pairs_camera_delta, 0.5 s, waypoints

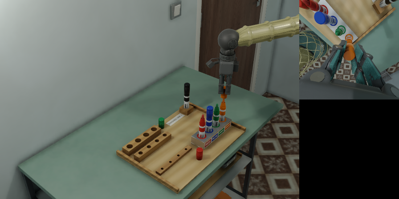R 327 -49 1637, 4 83 56, 22 -55 81, 24. Camera 1105, -3 -83 -56

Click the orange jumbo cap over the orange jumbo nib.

position x=+0 y=+24 z=+16 grip=-10
